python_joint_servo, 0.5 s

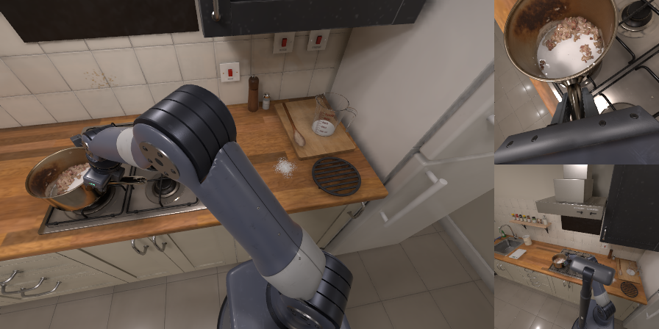R joints -49 45 70 16 39 150, 442 506 125, 16 46 -87, 94 -35 -1, 24. Torso joints 566. Base. Head -10 52. Camera 16 144 675, 61 -11 -79, -17 -99 0
arm.servo_j([-0.861, 0.784, 1.220, 0.285, 0.675, 2.612])
arm.gripper.move(0.024)
torso.move(0.566)
base.move(0.000, 0.000, 0.000)
head.move(-0.173, 0.906)

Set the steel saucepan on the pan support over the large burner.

arm.servo_j([-0.865, 0.796, 1.244, 0.293, 0.630, 2.609])
arm.gripper.move(0.000)
